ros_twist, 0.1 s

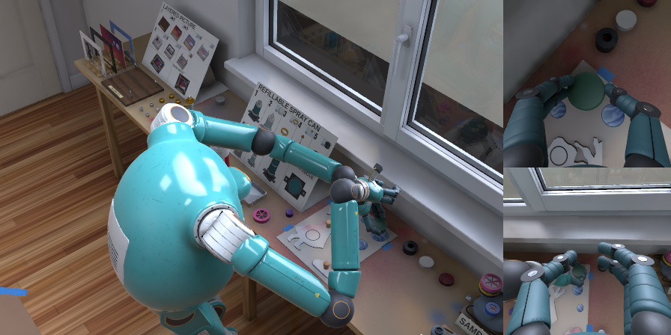R 553 -166 307, 81 29 -51, 34 -94 0, 30, tips 0 -24 146, 12 23 146, -12 23 147. L 605 -100 64, 48 -28 -83, -60 -79 -8, 47, tips 0 33 145, 12 -27 146, -12 -35 147. Base. Camera -293 -1191 1562, 28 68 -68, 92 -39 -1

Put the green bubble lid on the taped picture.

right_twist: {linear: {x: 0.000, y: 0.000, z: 0.000}, angular: {x: 0.00, y: 0.00, z: 0.00}}
right_gripper: {position: 0.030}
right_thumb: {thumb_x: 0.000, thumb_y: 0.000, thumb_z: 0.000}
right_index: {index_x: 0.000, index_y: 0.000, index_z: 0.000}
right_middle: {middle_x: 0.000, middle_y: 0.000, middle_z: 0.000}
left_twist: {linear: {x: 0.003, y: -0.002, z: -0.004}, angular: {x: 0.02, y: -0.04, z: -0.02}}
left_gripper: {position: 0.033}
left_thumb: {thumb_x: 0.000, thumb_y: 0.000, thumb_z: 0.000}
left_index: {index_x: 0.000, index_y: 0.000, index_z: 0.000}
left_middle: {middle_x: 0.000, middle_y: 0.000, middle_z: 0.000}
cmd_vel: {linear: {x: 0.000, y: 0.000}, angular: {z: 0.00}}
